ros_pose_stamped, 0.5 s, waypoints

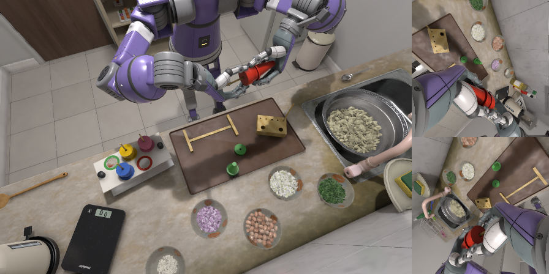R 466 -28 397, -17 98 0, 18 3 -98, 42, tips 14 16 124, 24 73 125, 5 74 125, -10 41 58. L 462 4 401, 16 -98 -10, -32 -15 93, 38, tips 14 -19 124, 24 -71 125, 6 -73 125, -10 -43 56. Base. Camera 814 -256 855, -42 13 -90, 34 94 -2
right_pose: {position: {x: 0.4661, y: -0.0280, z: 0.3974}, orientation: {x: -0.697, y: -0.125, z: -0.002, w: 0.706}}
right_gripper: {position: 0.0421}
right_thumb: {thumb_x: 0.0145, thumb_y: 0.0165, thumb_z: 0.1243}
right_index: {index_x: 0.0237, index_y: 0.0734, index_z: 0.1252}
right_middle: {middle_x: 0.0053, middle_y: 0.0737, middle_z: 0.1249}
right_ring: {ring_x: -0.0098, ring_y: 0.0407, ring_z: 0.0584}
left_pose: {position: {x: 0.4624, y: 0.0044, z: 0.4007}, orientation: {x: 0.740, y: -0.069, z: 0.168, w: 0.648}}
left_gripper: {position: 0.0378}
left_thumb: {thumb_x: 0.0138, thumb_y: -0.0195, thumb_z: 0.1241}
left_index: {index_x: 0.0242, index_y: -0.0715, index_z: 0.1252}
left_middle: {middle_x: 0.0056, middle_y: -0.0731, middle_z: 0.1252}
left_ring: {ring_x: -0.0099, ring_y: -0.0431, ring_z: 0.0558}
base: {forward: 0.0000, left: 0.0000, turn_left: 0.000}

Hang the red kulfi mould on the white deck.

right_pose: {position: {x: 0.4661, y: -0.0283, z: 0.3974}, orientation: {x: -0.697, y: -0.124, z: -0.001, w: 0.706}}
right_gripper: {position: 0.0276}
right_thumb: {thumb_x: 0.0171, thumb_y: 0.0477, thumb_z: 0.1160}
right_index: {index_x: 0.0217, index_y: 0.0562, index_z: 0.1211}
right_middle: {middle_x: 0.0053, middle_y: 0.0595, middle_z: 0.1207}
right_ring: {ring_x: -0.0098, ring_y: 0.0414, ring_z: 0.0571}
left_pose: {position: {x: 0.4622, y: 0.0054, z: 0.4007}, orientation: {x: 0.740, y: -0.069, z: 0.168, w: 0.647}}
left_gripper: {position: 0.0622}
left_thumb: {thumb_x: 0.0145, thumb_y: -0.0085, thumb_z: 0.1242}
left_index: {index_x: 0.0241, index_y: -0.0844, index_z: 0.1255}
left_middle: {middle_x: 0.0058, middle_y: -0.0852, middle_z: 0.1253}
left_ring: {ring_x: -0.0098, ring_y: -0.0406, ring_z: 0.0640}
base: {forward: 0.0001, left: -0.0002, turn_left: 0.000}
